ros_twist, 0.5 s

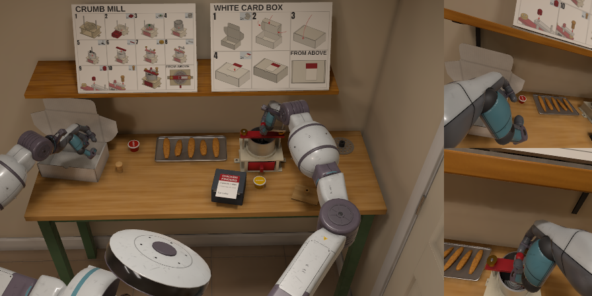R 1030 -21 1028, -3 41 -91, 99 16 4, 6, tips 25 38 133, 27 73 135, 9 56 78. L 703 523 1043, 35 -62 -71, -87 -50 0, 22, tips 24 -29 133, 25 -88 135, 9 -54 93. Base. Camera -400 -335 2303, 69 23 -69, 32 -95 1

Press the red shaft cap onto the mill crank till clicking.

right_twist: {linear: {x: 0.000, y: -0.001, z: -0.011}, angular: {x: -0.02, y: 0.00, z: 0.00}}
right_gripper: {position: 0.000}
right_thumb: {thumb_x: 0.002, thumb_y: 0.014, thumb_z: -0.008}
right_index: {index_x: 0.003, index_y: -0.016, index_z: -0.009}
right_middle: {middle_x: 0.000, middle_y: 0.000, middle_z: 0.000}
left_twist: {linear: {x: 0.000, y: 0.000, z: 0.000}, angular: {x: 0.00, y: 0.00, z: 0.00}}
left_gripper: {position: 0.022}
left_thumb: {thumb_x: 0.000, thumb_y: 0.000, thumb_z: 0.000}
left_index: {index_x: 0.000, index_y: 0.000, index_z: 0.000}
left_middle: {middle_x: 0.000, middle_y: 0.000, middle_z: 0.000}
cmd_vel: {linear: {x: 0.000, y: 0.000}, angular: {z: 0.000}}
